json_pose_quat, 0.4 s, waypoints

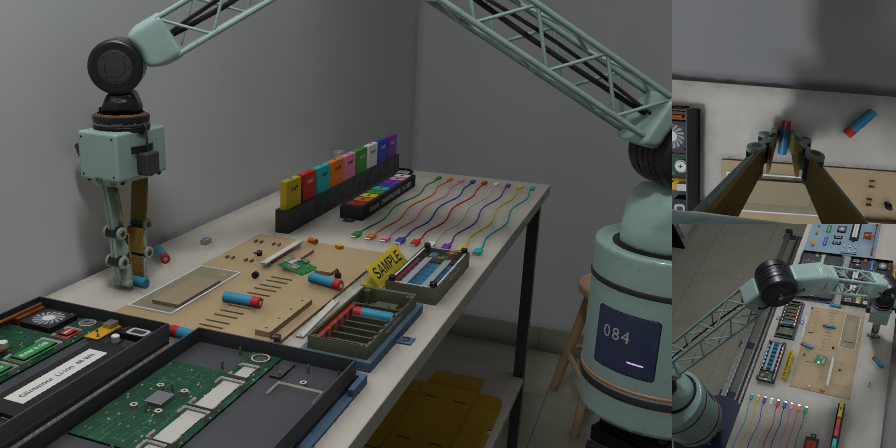R 876 -494 851, 0 0 -100, -91 -41 0, 25. Base. Camera 1403 696 1299, -61 -74 -28, -78 63 2
{"arm": {"position": [0.876, -0.494, 0.851], "rotation": [0.000, -0.839, 0.544, 0.003], "gripper": 0.025}, "base": [0.000, 0.000, 0.000]}

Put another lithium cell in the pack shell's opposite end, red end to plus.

{"arm": {"position": [0.876, -0.494, 0.849], "rotation": [0.000, -0.836, 0.548, 0.001], "gripper": 0.009}}
